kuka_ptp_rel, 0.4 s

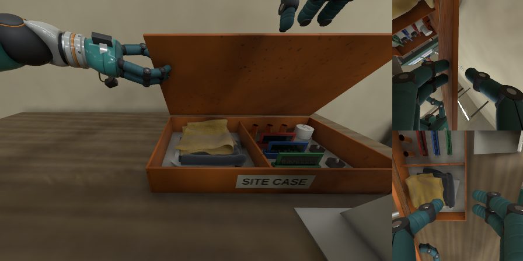R joints 111 62 -76 106 110 -92 -111, 419 -134 322, 6 0 -100, -100 0 -6, 41, tips 0 -29 146, 12 28 146, -12 29 147. L joints 48 53 -34 95 -59 34 -3, 564 84 256, 40 -90 -17, 76 22 61, 22, tips 0 20 146, 12 -20 147, -12 -20 147. Torso joints 485. Base. Head 0 28. Camera 199 0 269, 88 0 -47, 0 -100 0

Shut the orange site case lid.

R: GRIP(40.7)
L: PTP_REL {A1 -2.97, A2 0.92, A3 0.67, A4 3.47, A5 -1.68, A6 0.78, A7 -5.81}
L: GRIP(19.1)
L: SET_middle({middle_x 0.0, middle_y 2.6, middle_z 0.0})
